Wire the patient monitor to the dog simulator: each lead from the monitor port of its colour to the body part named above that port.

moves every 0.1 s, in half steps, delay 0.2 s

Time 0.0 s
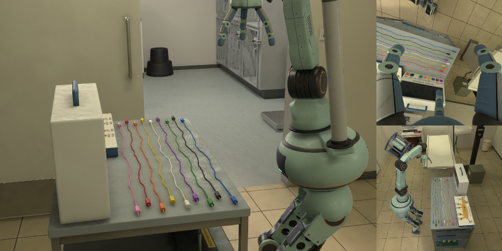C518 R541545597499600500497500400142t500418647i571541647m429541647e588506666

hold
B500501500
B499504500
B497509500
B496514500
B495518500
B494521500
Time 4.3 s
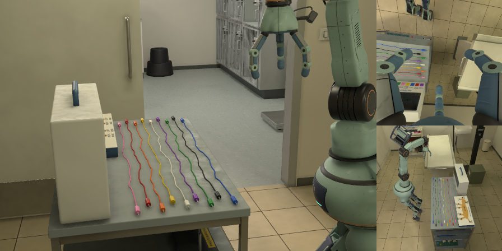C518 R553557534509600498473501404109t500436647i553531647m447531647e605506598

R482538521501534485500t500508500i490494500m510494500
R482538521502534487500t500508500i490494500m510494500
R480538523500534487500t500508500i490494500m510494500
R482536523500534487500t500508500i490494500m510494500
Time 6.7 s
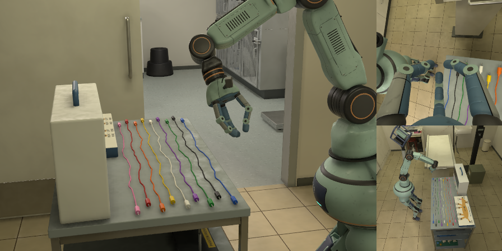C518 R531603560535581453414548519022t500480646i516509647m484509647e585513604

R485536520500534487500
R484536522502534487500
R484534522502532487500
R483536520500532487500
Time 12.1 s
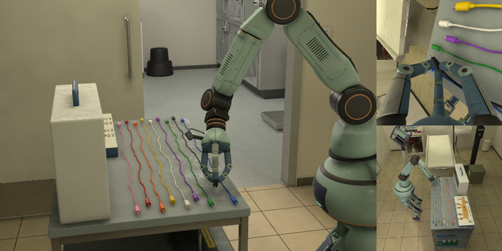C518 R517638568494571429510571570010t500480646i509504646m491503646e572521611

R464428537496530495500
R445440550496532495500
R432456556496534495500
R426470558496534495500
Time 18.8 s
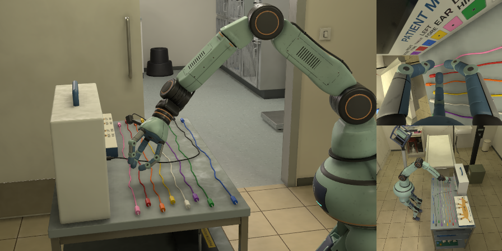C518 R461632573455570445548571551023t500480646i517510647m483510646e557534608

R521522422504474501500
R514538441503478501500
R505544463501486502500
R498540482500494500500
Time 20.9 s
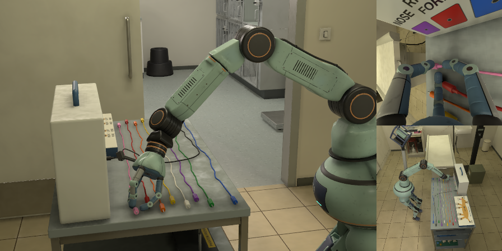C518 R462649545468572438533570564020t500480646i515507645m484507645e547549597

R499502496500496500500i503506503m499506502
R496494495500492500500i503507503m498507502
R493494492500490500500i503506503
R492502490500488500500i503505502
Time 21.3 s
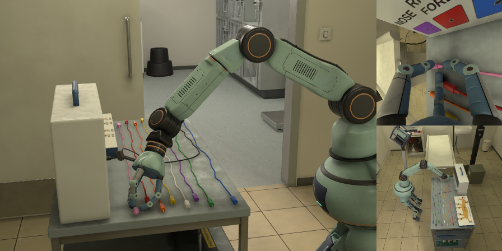C518 R462648545470572437531570565022t500480646i516510647m484510647e547549597

R496510493500490500500i503503501
R497516499
Ri503503501m499502501
hold
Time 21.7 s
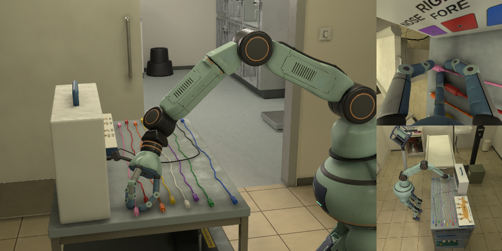C518 R461648544474572436526570567023t500480646i516509646m483510646e546552596

R499512498m498504502
Ri503506502m498505502
hold
Ri498501501m503500501
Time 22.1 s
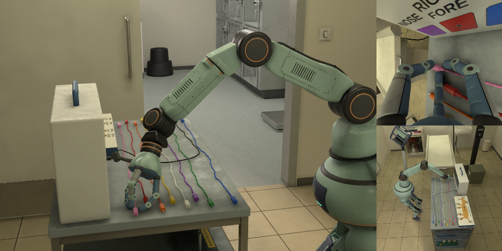C518 R461648544474572436526570567021t500480646i516508646m484508646e545552596

Ri484492494m517492494
hold
Ri488495496m511495496
Ri493501499m508499497
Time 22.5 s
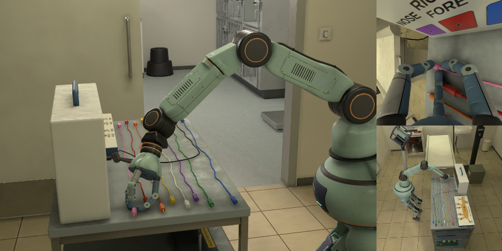C518 R461649543474572436527569567009t500480646i509503644m492502644e545552596

Ri492502499m510498496
Rm511497495
hold
hold
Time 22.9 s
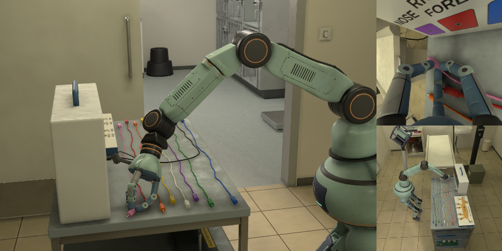C518 R461649543474572436527570567009t500480646i509502645m492501645e545552596

hold
hold
hold
R501484502499502498500
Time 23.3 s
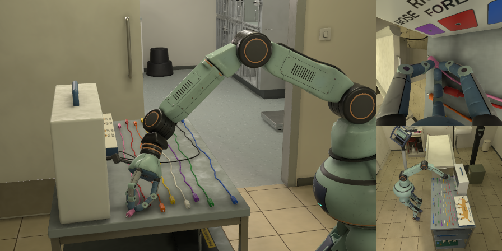C518 R461649543474572436527570567008t500480646i509502645m492501645e545552596

R502468506497506497500
R502458508494514496500
R502456506494520494500
R503472503496516495500
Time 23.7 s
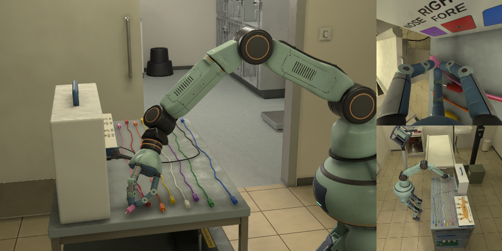C518 R461644545472571435531570564008t500480646i509504646m494500644e547548597

hold
hold
hold
R501482502497506499500
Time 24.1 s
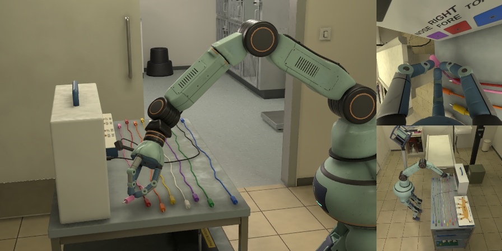C518 R461640545469571436537571560008t500480646i509504646m494500644e550545597

R501460504494512496500
R502440512494520494500
R502430525491528492500
R499434542491532490500
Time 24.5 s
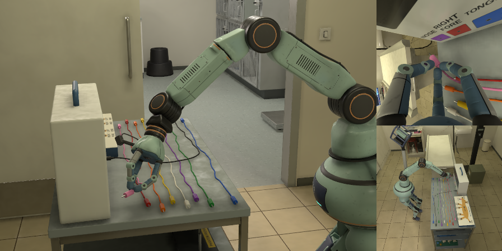C518 R461632546465569437544571554008t500480646i509504646m494500644e553540598

R498444558490532489500
R495460569490532489500
R495476575488532489500
R495498575488532489500
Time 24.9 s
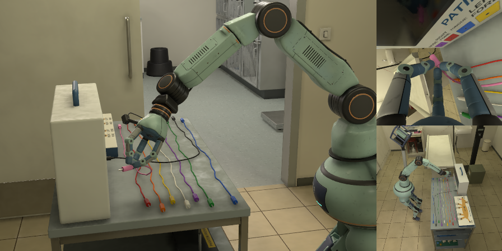C518 R461619560454567442563571532008t500480646i509505646m494500644e561530603

R495518573491532490500
R495538567491532490500
R497552560491532490500
R497560560490534489500
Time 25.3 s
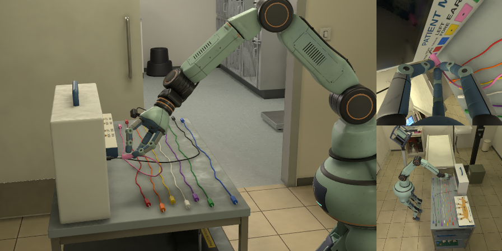C518 R460623574447566447572568513008t500480646i508505646m494499644e562529608

R493560557491534490500
R483556544491528492500
R473546528494522494500
R468534511496514495500
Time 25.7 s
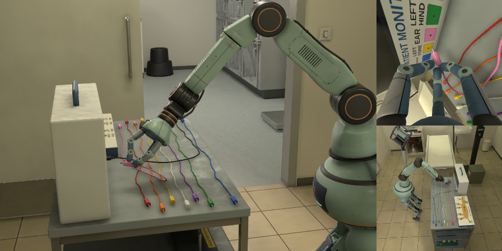C518 R457636586440566456577563490008t500480646i508506646m494498644e557534611

R468522500499508498500
R480510496
R493502498
R500500500500500500500
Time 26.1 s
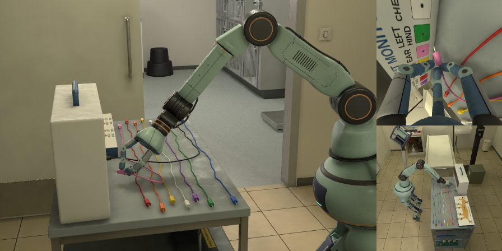C518 R451641588438567459577561483008t500480646i507507646m494498644e553539611

hold
hold
R503500501493500498500
R503500503487500498500
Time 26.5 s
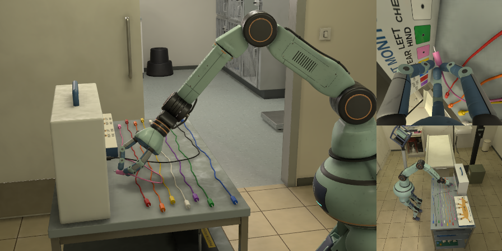C518 R451641588438567459578561483008t500480646i507507646m494498644e553540611

R501500504482500495500
R501502504477500495500
R501502502477500495500
R498500501484500497500
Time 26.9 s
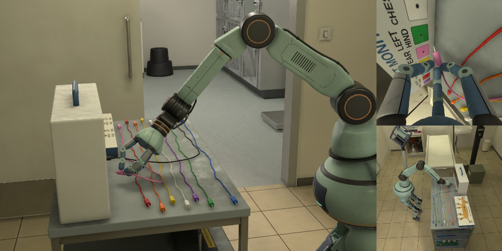C518 R452641588440563450579556475008t500480646i507507646m494498644e551542614

hold
R500500500497500499500
hold
hold
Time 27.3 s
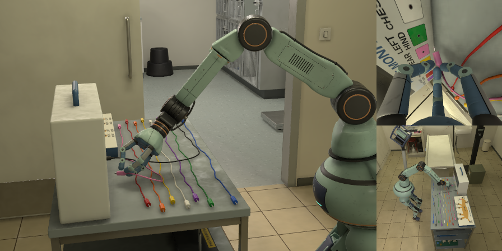C518 R452641588441560446580552471008t500480646i507507646m494498644e550543615

hold
R502500499506496504500
R502502499511490507500
R503506497518486509500
R505508496523482511500
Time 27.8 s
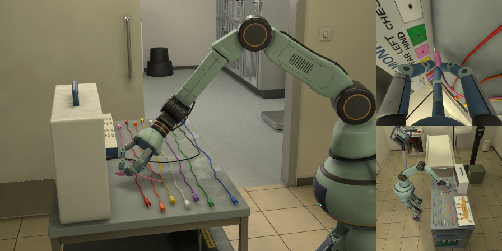C518 R452641588442561446580554475008t500480646i507507646m494498644e550543615

R505506496525480513500
R505508496527480512500
R505508496528480514500
R506508494528478514500
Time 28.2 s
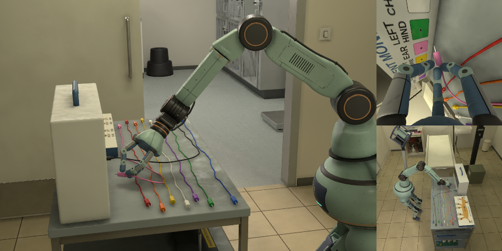C518 R453643587443565449577564495008t500480646i507507646m494498644e551542614

R506508494528478514500
R505510496527480512500
R503512497525480513500
R503514497523480511500
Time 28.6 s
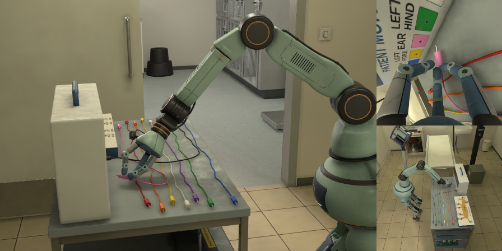C518 R454645586444569454569570521008t500480646i507507646m494498643e551541612

R501516497520486508500
R502514499513490506500
R500508500506494504500
hold
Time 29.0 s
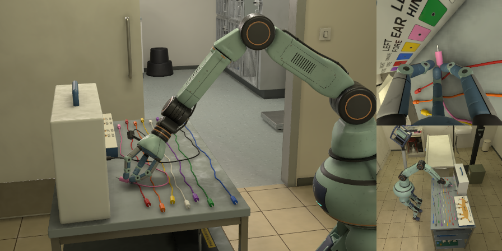C518 R455648586444572459559569542007t500480646i506507646m496497642e551542610

hold
hold
hold
hold
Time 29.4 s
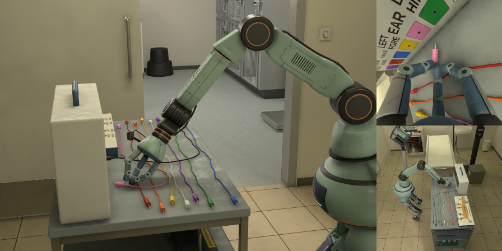C518 R455649586444572459558570543005t500480646i505507645m499496640e551542610

hold
Rt500502500i500498499m499504501
Rt500500501i512503501m483513506
Rt500500501
